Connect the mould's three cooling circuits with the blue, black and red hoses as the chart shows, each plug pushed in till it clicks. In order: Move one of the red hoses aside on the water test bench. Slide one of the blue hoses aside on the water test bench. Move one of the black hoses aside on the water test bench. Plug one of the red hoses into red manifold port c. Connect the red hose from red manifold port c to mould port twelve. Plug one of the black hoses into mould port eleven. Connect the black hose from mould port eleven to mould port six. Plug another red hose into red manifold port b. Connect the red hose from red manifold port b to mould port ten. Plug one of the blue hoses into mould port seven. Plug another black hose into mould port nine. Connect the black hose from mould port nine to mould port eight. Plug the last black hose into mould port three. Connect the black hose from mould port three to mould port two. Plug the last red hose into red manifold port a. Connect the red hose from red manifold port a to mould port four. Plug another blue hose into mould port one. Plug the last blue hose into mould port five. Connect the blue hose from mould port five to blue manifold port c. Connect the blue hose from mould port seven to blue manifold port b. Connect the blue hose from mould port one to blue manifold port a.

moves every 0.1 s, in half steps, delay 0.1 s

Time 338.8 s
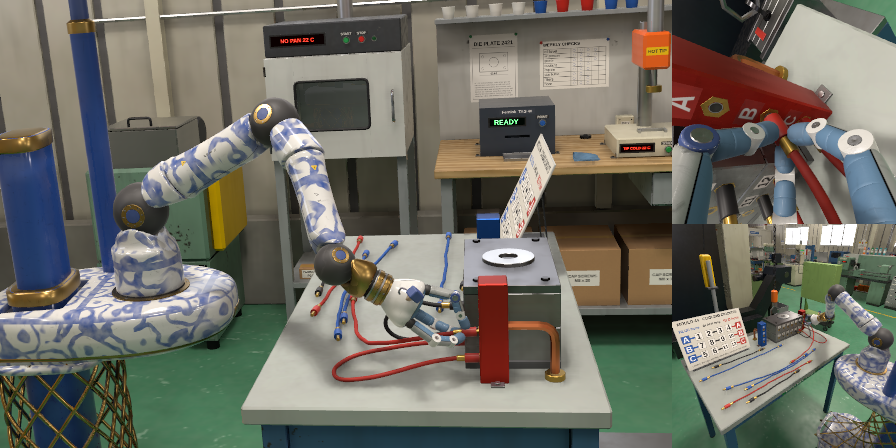C515 R545652613585551492449586505009t500487641i508507642m489508643e466564671

hold
R528504498
R533504497
hold
hold
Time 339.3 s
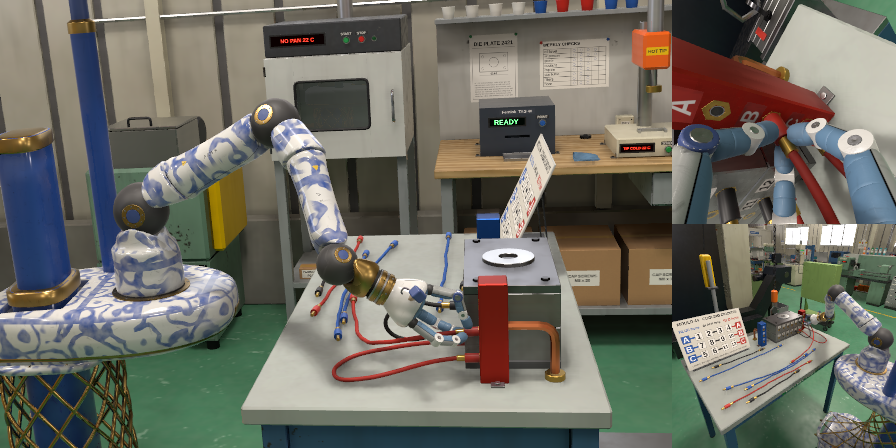C515 R546651613585551492449586505009t500487641i508507642m489507643e466564671

R518504499t500507497i485489490m517490490
R511504500t500502499i494496497m506496497
R508504500t500500499i499500500m501500500
Rt500501500i499500500m501500500
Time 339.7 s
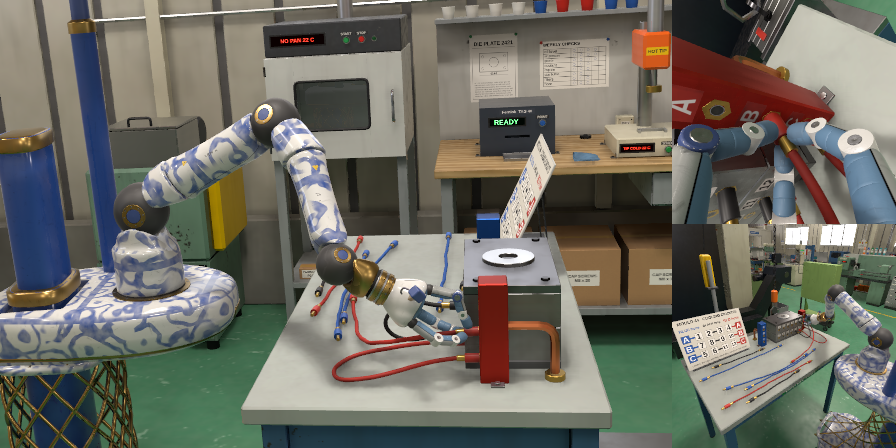C515 R546652613586551492449586505010t500486641i509507642m488507643e466564671

Rm501500500
R508500500t500490505i507502504m495502503
R501484501t500493504i503499502m500499501
R488464505t500497502i500498500m502498500
